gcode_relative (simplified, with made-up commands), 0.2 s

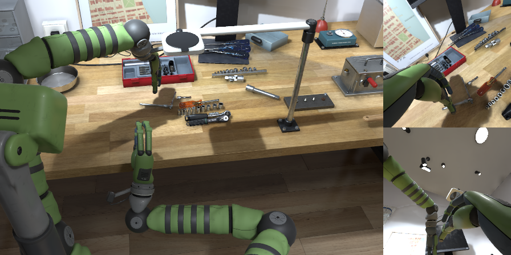R 422 254 905, 68 67 31, 2 -43 90, 24, tips 15 21 147, 23 61 144, 6 61 144. L 625 371 891, -4 -12 -99, -81 -58 10, 26, tips 14 -21 147, 23 -61 144, 6 -62 144. Camera -140 -351 1628, 60 45 -66, 60 -80 0

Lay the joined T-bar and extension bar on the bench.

T2 G91 G1 X0.0 Y0.0 Z0.0 A0.0 B0.0 C0.0 S26.3
